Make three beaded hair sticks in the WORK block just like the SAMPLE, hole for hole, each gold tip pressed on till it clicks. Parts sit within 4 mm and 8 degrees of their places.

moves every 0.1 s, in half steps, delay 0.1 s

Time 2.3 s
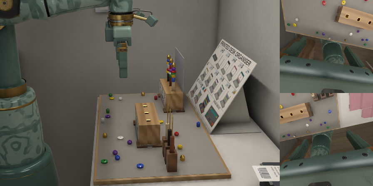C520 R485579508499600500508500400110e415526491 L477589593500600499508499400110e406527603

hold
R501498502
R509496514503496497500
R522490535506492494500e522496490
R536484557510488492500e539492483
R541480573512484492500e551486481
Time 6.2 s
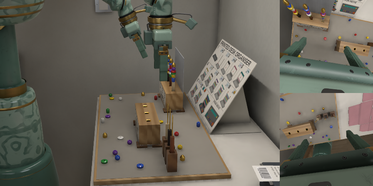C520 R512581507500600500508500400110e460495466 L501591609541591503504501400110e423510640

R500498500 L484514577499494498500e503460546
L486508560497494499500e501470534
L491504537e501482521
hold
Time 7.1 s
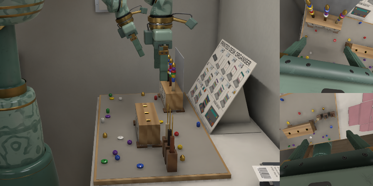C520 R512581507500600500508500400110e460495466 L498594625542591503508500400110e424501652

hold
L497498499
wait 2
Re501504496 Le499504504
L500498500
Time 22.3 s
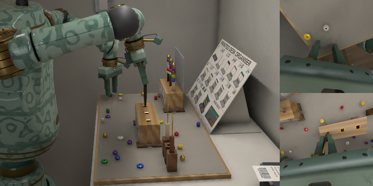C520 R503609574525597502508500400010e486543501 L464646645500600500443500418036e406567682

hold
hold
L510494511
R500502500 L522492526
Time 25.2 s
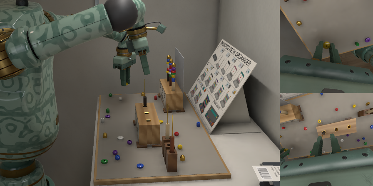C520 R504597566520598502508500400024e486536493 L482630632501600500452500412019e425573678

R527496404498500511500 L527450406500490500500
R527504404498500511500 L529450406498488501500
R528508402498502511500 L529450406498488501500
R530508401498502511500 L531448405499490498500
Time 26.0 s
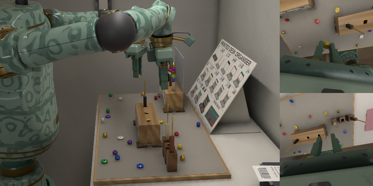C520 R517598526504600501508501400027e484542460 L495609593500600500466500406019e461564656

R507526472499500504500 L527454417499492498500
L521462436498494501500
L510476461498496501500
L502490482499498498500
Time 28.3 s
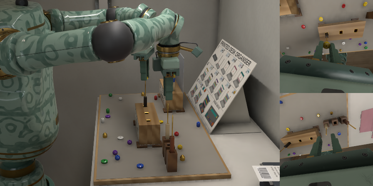C520 R519603518500600500508500400027e483546455 L501606574501600500474500404019e472560639

L498492501e500500500
L498476501e501488497
L497462499
L496458499
L496472499
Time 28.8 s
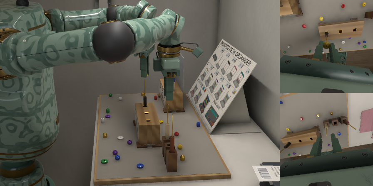C520 R519603518500600500508500400027e483546455 L501602574501600500474500404019e472558639

hold
hold
hold
L496522501
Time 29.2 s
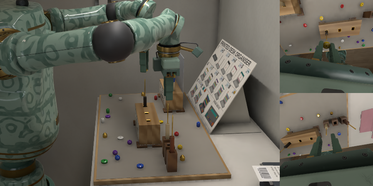C520 R519603518500600500508500400027e483546455 L501598574500600500474500404019e472555639

L496542499
L498540501
L504524501
L504512501
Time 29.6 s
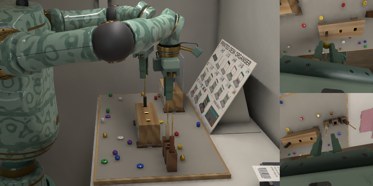C520 R519603518500600500508500400027e483546455 L501605574500600500474500404019e472559639

L502508499
L500506500
hold
hold
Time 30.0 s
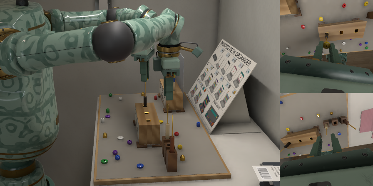C520 R519603518500600500508500400027e483545455 L501607574500600500473500404019e472561639

hold
R498518501 L499498498
R500538500 L499502498
R500550500 L500520500
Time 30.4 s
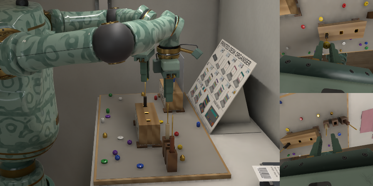C520 R519606518500600500508500400027e483546455 L501607574501600500474500404019e472561639

R500554500 L498540501e498538501
R498568501 L496556499
R498580501 L497560499
R497572499 L497548499
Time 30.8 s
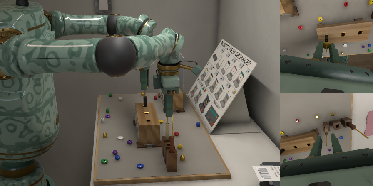C520 R519619518500600500508500400027e485553455 L501616574500600500474500404019e472568639

R500548500 L498530501
R500522500 L498514501
L498506501
hold
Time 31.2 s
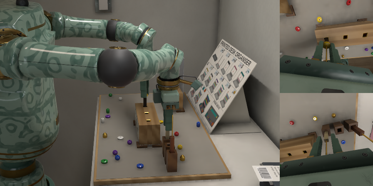C520 R519628518500600500508500400027e485560456 L501622574501600500474500404019e471573639

hold
R498498501500500500473 L500500500500500500512
hold
hold
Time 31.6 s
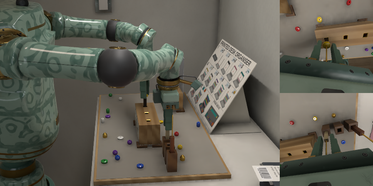C520 R519628518500600500508500400011e485560456 L501623574500600500474500404031e471573639

hold
R500496500 L498494501
R500482500 L502480499499498498500
R498462501 L512468498499496498500
R497436499 L543478496500490494500
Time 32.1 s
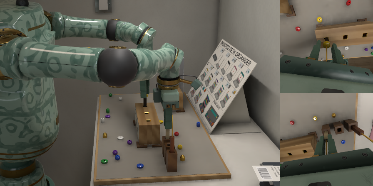C520 R519627518500600500508500400010e485559456 L501621574501600500474500403031e471572639

R498418501 L575496496499486492497e511508471
R496420508 L591518495499484490500
R487436519 L595532495498484488500
R470460544 L597538495499484485500
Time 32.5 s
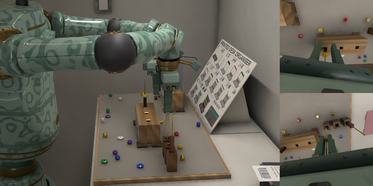C520 R519612519500600500508500400010e484550455 L515620573505600500483501402028e474572634

R457476565 L597540495499482485500
R450488578 L594544496497482486500
R450490578 L592550496497484484500
R458492563 L583560495499484484500
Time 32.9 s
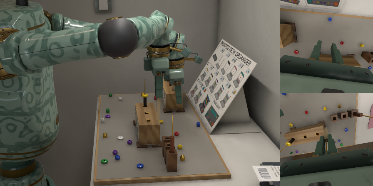C520 R511605531500600500508500400010e486544464 L535628572513599500495501400028e476578622

R470494544 L570568495499484485500
R486496522 L547562497500486487500
L525548498499490490500
R498498501 L508528499
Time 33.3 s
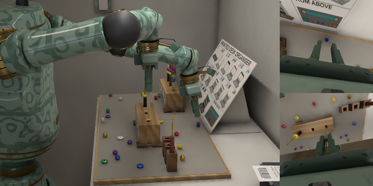C520 R505604541500600500508500400010e487542471 L550641571522598502506500400028e477582610

L503510501
hold
hold
R500506500
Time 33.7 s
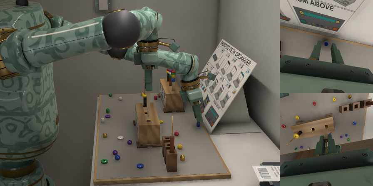C520 R504604541500600500508500400010e487542471 L551645571524597502508500400028e477584609

R500514500e503516497
R498518501e504518499
R500518500e503518497
R500516500e503512501
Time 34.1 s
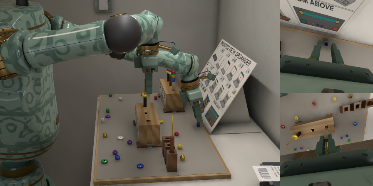C520 R505607541500600500508500400010e487544471 L551645571524597502508500400028e477584609

R498514501
R498508501
hold
hold
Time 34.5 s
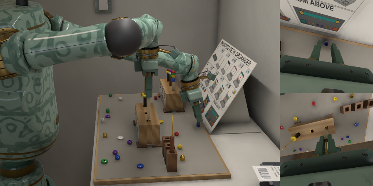C520 R505610541500600500508500400010e488546471 L551645571524597502508500400028e477584609

hold
R497520499
R497544499 L498502501
R500558500 L500516500
R500560500 L502528499
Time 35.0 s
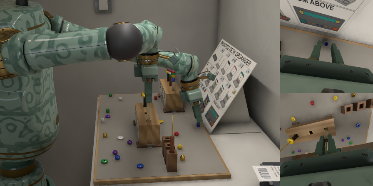C520 R504616541500600500508500400010e488549471 L551646571524597502508500400028e477584609

R500548500 L501530497
R498530501 L500522500
R498514501 L498512501
R498506501
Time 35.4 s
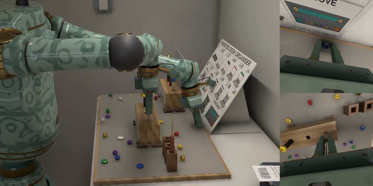C520 R505625541500600500508500400010e489556472 L551651571524597502508500400028e476586606

hold
hold
R498498501500500500514 L498498501500500500472
hold
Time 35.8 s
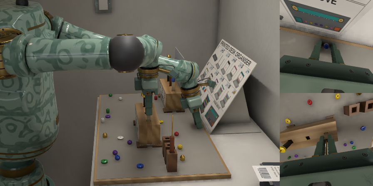C520 R505626541500600500508500400010e489556472 L551652571524597502508500400026e476587606

hold
hold
R502496499
R508482499
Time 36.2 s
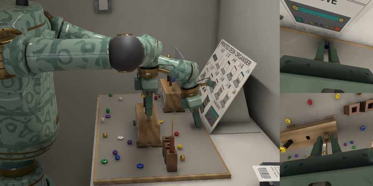C520 R505626541500600500508500400024e489556472 L551652571524597502508500400013e476587606

R518466498
R529454492 L500498500
R536450482 L500496500
R545456457 L494480496
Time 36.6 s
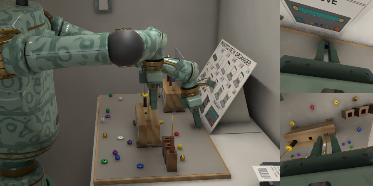C520 R509618540500600500508500400024e489553472 L551652571524597502508500400013e476587606

R552466434500500500503 L487460492
R541472416 L466442480
R524474409 L446432465
R512472403 L436426460
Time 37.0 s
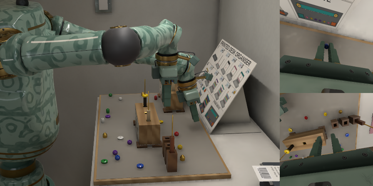C520 R519611526500600500508500400027e487550463 L546643568525597502508500400013e476585611

R505472403 L431428458e506470525
R503474404 L431430458
R503476408 L431432458
R500480426 L433430457
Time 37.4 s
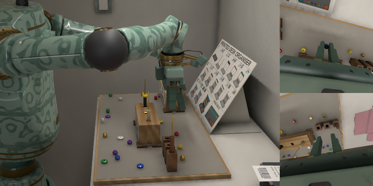C520 R520606505500600500509500400027e480548447 L533628559525597502508500400013e477580617

R499484448 L430430456
R499492473 L430430456
L431430458
L433430457
